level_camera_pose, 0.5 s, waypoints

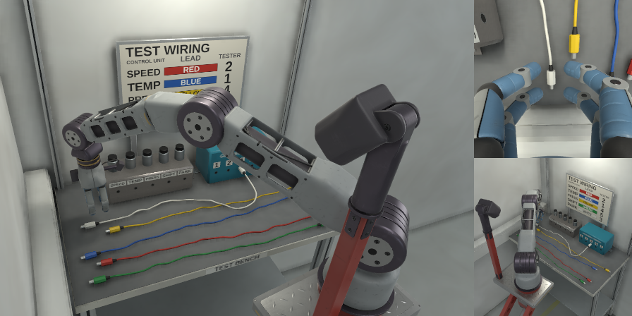R -326 818 909, 5 100 2, 43 0 -90, 27, tips 18 -22 147, 18 21 147, -18 21 147, -18 -22 147. Base. Camera 905, 6 56 83, 99 -10 0
R418704477505600502543500410027t500500500i500500500m500500500r500500500 B500500500

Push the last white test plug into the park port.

R418717478504600503543501410026
